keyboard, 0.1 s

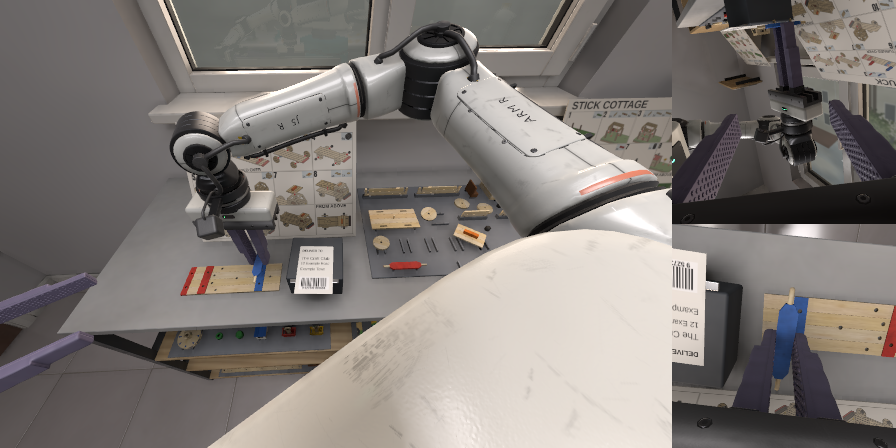R -163 403 260, 1 100 0, -100 1 1, 17. L -361 316 117, 84 0 55, -55 1 84, 89. Base. Head -33 49. Camera 499, 0 75 66, 100 0 0

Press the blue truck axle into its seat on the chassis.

R> a3 f12 q1 x16
